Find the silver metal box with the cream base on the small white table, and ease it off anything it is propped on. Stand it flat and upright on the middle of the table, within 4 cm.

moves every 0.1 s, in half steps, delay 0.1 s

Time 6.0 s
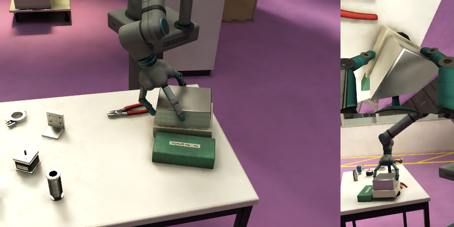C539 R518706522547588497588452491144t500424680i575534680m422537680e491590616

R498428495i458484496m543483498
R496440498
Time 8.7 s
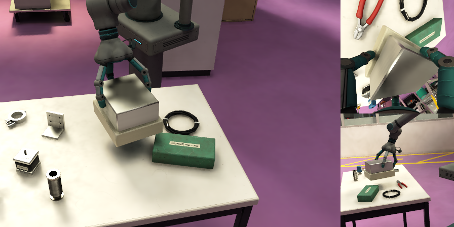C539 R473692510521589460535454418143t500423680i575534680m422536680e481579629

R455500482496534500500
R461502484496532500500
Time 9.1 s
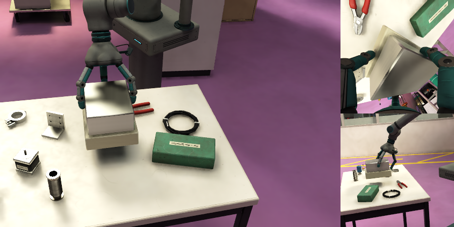C539 R463694506510589456514455412143t500423680i574534680m422536680e480581627

R477510488495526502500
R481514490495524502500
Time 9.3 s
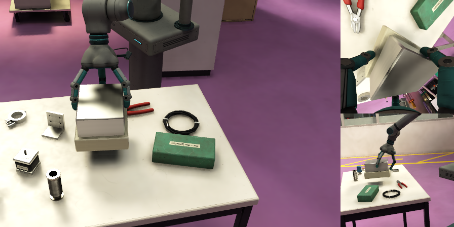C539 R459696504505590456505456410143t500423680i574534680m422536680e481582625

R484520491496522500500
R486524492496516500500
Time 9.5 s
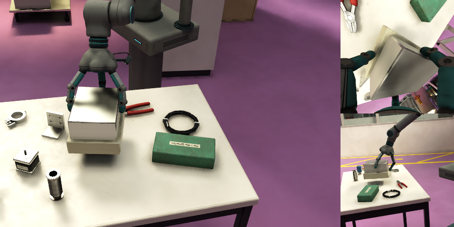C539 R457699503501590456497456410143t500423680i574534680m422536680e481584623

R489528494495508502500
R492532498495504502500
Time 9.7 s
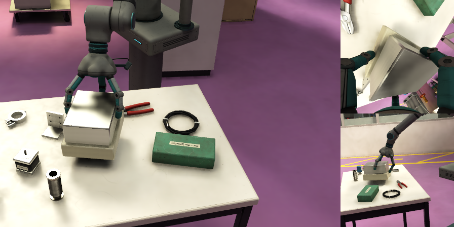C539 R455703502499590456492456410143t500423680i574534680m422536680e481585621

R496530500
R497522501
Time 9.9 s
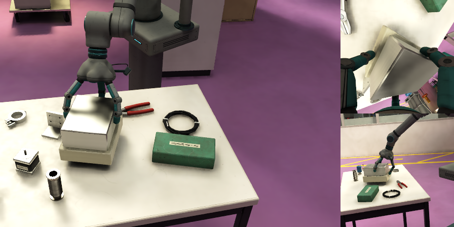C539 R455708501498590456491456411143t500423680i574534680m422536680e480587619

R499514502m543486498
R499508502
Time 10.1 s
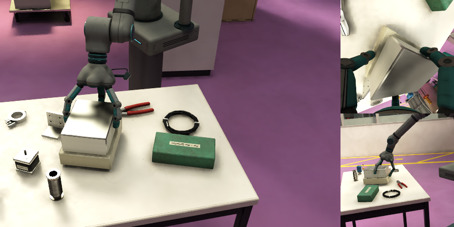C539 R455712501498590456491456411143t500423680i574534680m422536680e480589618

R500504500494500503500
R501502503495500502500
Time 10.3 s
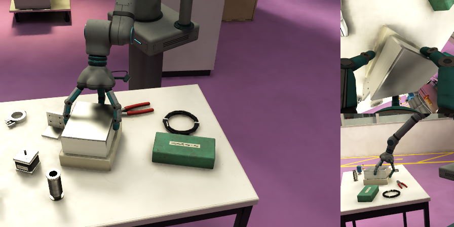C539 R454713501497590456491456411143t500424680i575534680m422537680e480589617

hold
hold
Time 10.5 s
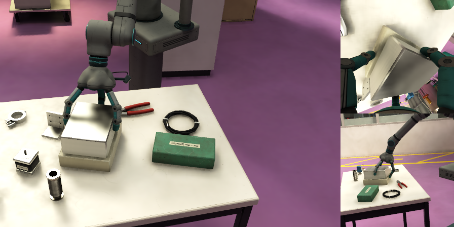C539 R454713501497590456491456411143t500424680i575534680m422538680e480589617

R501506503496500503500t500517500i469487499m532486501
Rt500506500i489496501m511496501
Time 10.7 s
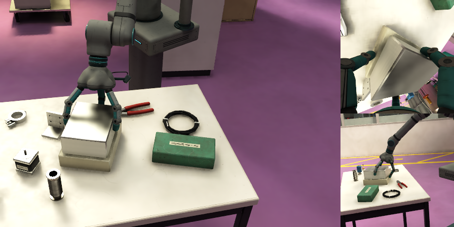C539 R454713501496590456492456411143t500424680i575534680m422538680e481589617

R500502504t500499500i501500500m499501500
R500500504t500497500i503501500m498502500
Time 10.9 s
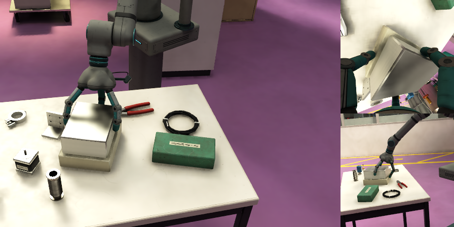C539 R454713501496590456492456411145t500424680i575535680m421538680e481589618

R499498506t500495500i504502500m496502500
R501494507t500475499i514513500m488512500
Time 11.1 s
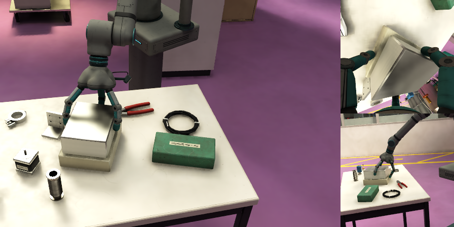C539 R454713501496589455492455411149t500422680i578535680m419539680e481588618

R501484512t500474499i515516499m489512499
R502470517t500481499i510513499m494509499
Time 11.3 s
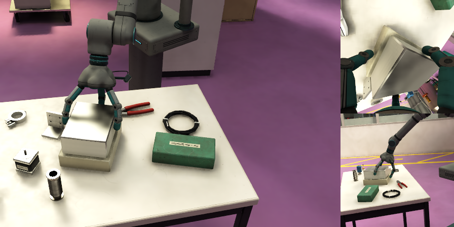C539 R454712502496589454492454412174t500407680i586543680m411546680e481587620

R502454526t500493499i502506499m499504499
R503438531t500497500
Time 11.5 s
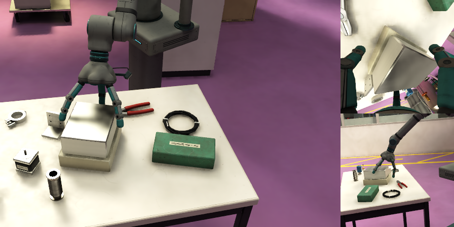C539 R455708505496589454492454412184t500395679i593551679m409551679e481584624

R504424539t500499500
R504420543t500501500
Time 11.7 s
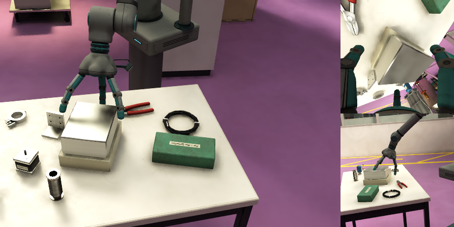C539 R455700508496589454492454412184t500393679i591552679m408552679e482579631

R502428538
R503444529
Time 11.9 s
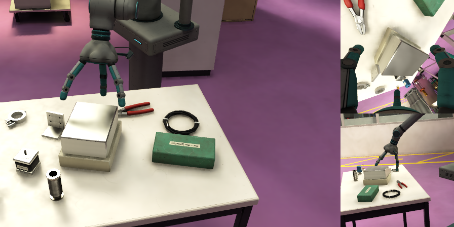C539 R455691513496588453492453412184t500394679i592552679m408552679e482575638

R503468515
hold
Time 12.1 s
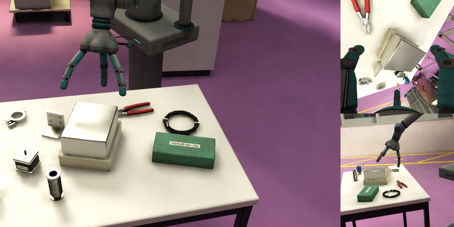C539 R456685516496588454492453412184t500395679i592552679m408552679e483573641

hold
hold
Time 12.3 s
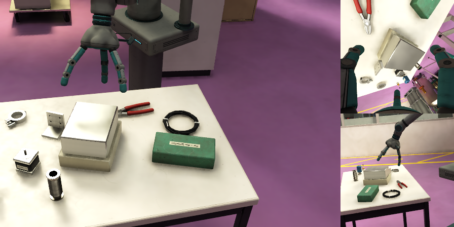C539 R456685516496589454492454412184t500395679i592552679m408552679e483573641

hold
hold
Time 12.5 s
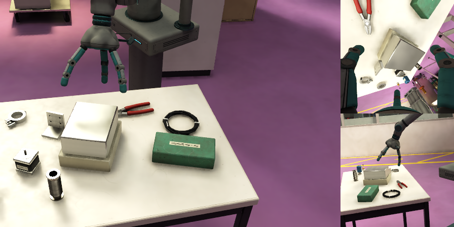C539 R456685516496589454492454412184t500395679i592552679m408552679e483573641

hold
hold
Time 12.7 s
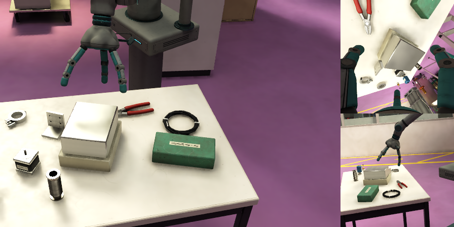C539 R456685516496589454492454412184t500395679i592552679m408552679e483573640

hold
hold
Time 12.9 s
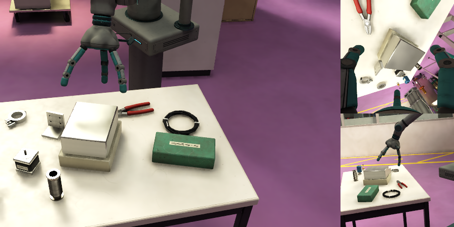C539 R456685516496589454492454412184t500395679i592552679m408552679e483573640

hold
hold
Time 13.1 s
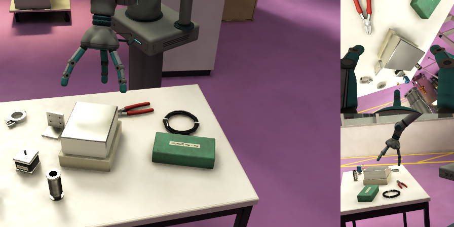C539 R456685516496589454492454412184t500395679i592552679m408552679e483573640

hold
hold
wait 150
done
